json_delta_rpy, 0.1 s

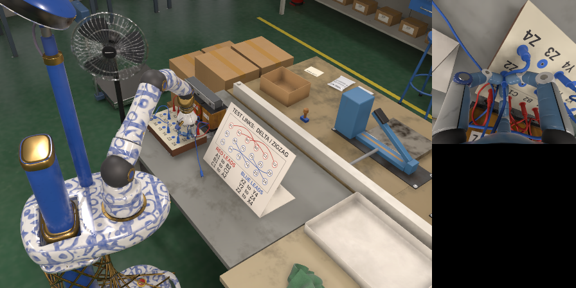R 409 431 70, 2 0 -100, -31 95 0, 7, tips 0 -11 133, 10 6 132, -10 5 132. Base. Camera 48 -1084 1359, 24 72 -65, 95 -30 1

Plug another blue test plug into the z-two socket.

{"arm": {"position": {"x": 0.1, "y": 0.1, "z": 1.0}}}
